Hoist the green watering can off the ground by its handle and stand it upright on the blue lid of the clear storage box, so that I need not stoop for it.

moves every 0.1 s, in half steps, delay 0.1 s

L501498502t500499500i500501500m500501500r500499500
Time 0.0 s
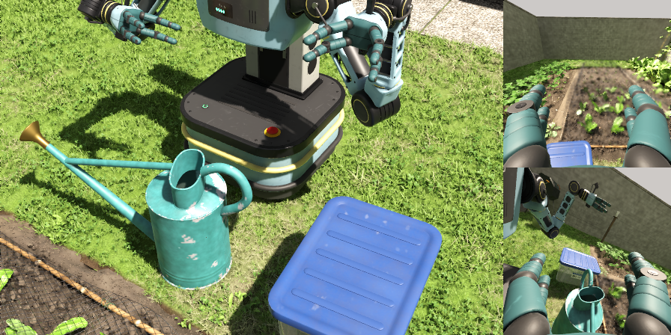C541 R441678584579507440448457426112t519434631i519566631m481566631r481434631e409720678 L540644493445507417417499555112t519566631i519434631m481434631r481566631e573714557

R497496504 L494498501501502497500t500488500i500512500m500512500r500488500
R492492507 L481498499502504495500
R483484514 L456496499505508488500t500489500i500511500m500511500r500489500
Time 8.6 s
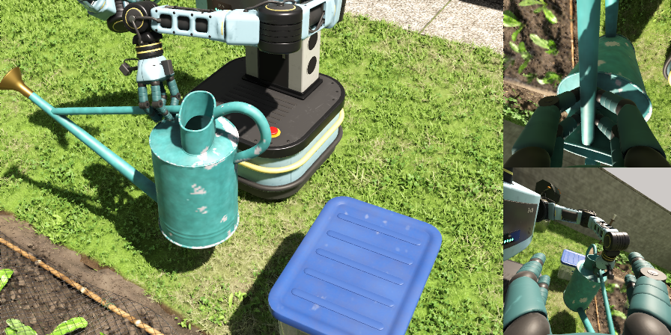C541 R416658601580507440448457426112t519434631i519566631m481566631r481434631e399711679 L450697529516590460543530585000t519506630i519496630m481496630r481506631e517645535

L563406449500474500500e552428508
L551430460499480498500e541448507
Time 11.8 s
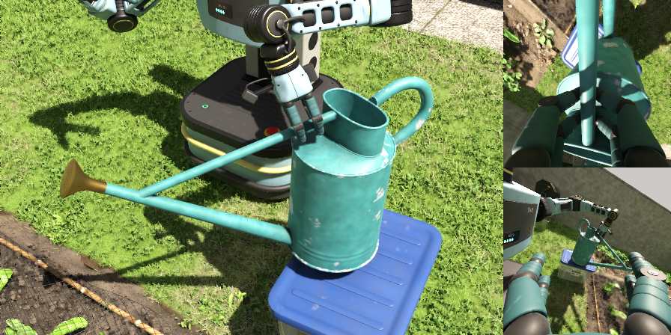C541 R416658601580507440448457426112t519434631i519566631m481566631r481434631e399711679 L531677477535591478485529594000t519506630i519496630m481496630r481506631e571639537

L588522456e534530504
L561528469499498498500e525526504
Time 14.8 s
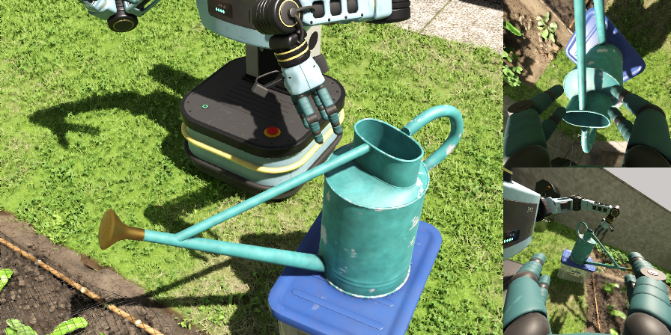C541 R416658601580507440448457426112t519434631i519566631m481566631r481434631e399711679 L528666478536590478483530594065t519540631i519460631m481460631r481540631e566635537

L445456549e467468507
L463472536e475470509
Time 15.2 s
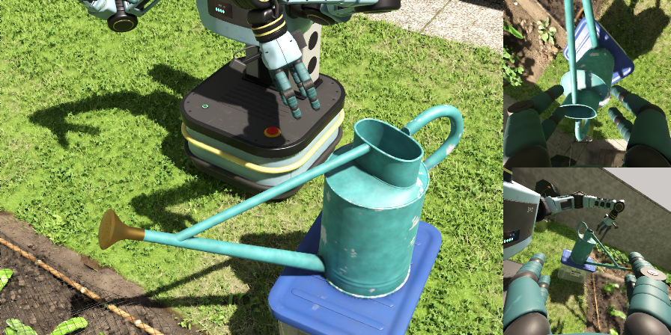C541 R416658601580507440448457426112t519434631i519566631m481566631r481434631e399711679 L521661485537590478483530594065t519540631i519460631m481460631r481540631e562631538

hold
hold
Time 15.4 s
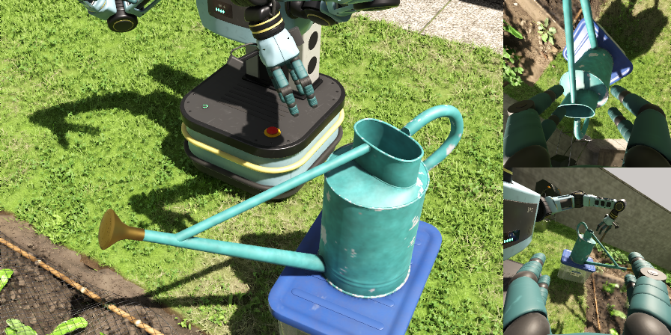C541 R416658601580507440448457426112t519434631i519566631m481566631r481434631e399711679 L520660485537590478483529594065t519540631i519460631m481460631r481540631e562630538

hold
hold
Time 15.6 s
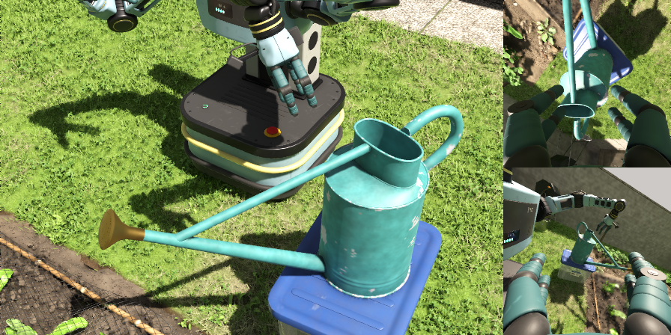C541 R416658601580507440448457426112t519434631i519566631m481566631r481434631e399711679 L520660485537591478483529594065t519540631i519460631m481460631r481540631e562630538

hold
hold
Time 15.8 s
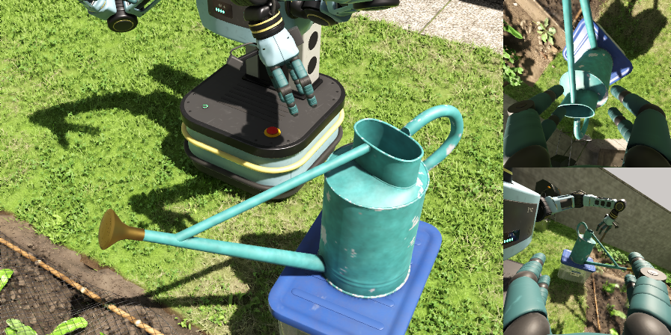C541 R416658601580507440448457426112t519434631i519566631m481566631r481434631e399711679 L520660485537591478483529594065t519540631i519460631m481460631r481540631e562630538

hold
hold
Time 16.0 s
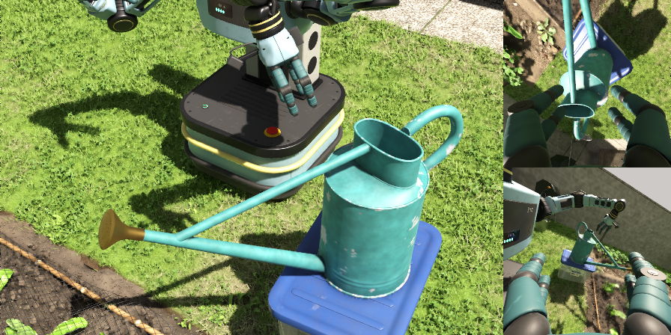C541 R416658601580507440448457426112t519434631i519566631m481566631r481434631e399711679 L520660485537591478483529594065t519540631i519460631m481460631r481540631e562630538

hold
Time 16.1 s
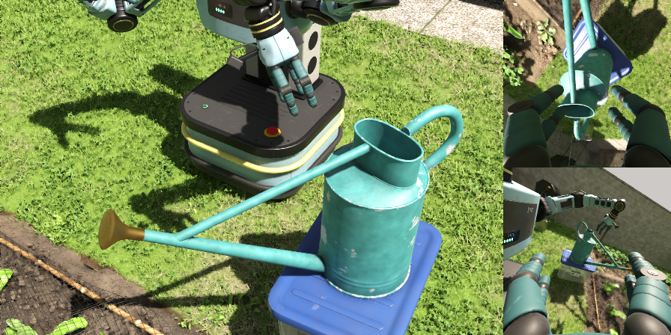C541 R416658601580507440448457426112t519434631i519566631m481566631r481434631e399711679 L520660485537591478483529594065t519540631i519460631m481460631r481540631e562630538

hold
hold
L501498502
done
